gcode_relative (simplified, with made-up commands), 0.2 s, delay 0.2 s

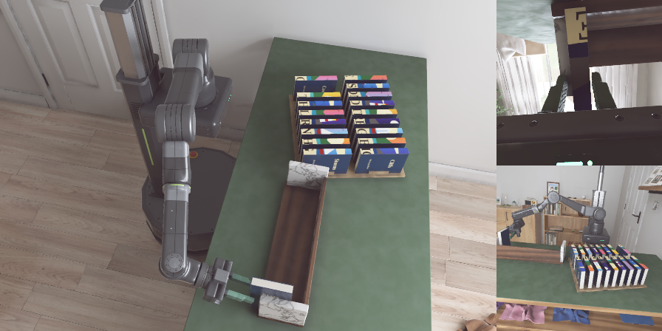R 431 -699 104, 96 0 -28, 0 100 0, 33. Base. Camera 531 -1148 1281, -14 59 -80, 97 23 0

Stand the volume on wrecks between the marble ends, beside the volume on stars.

G91 G1 X-10.9 Y12.0 Z-0.1 A-1.1 B6.0 C0.7 S32.8
